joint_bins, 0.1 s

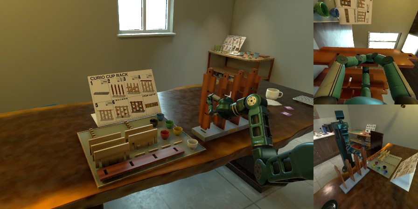R joints 28 34 102 38 -93 5, 687 -172 221, 100 -2 -2, 1 -48 88, 3, tips 0 -6 147, 6 3 149, -15 9 152. Torso joints 528. Base. Camera -52 501 605, 82 -42 -39, -45 -89 2

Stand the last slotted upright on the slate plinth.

128 128 127 128 129 127 43 128 128 128 128 128 128 128 128 128 128 128 128 128
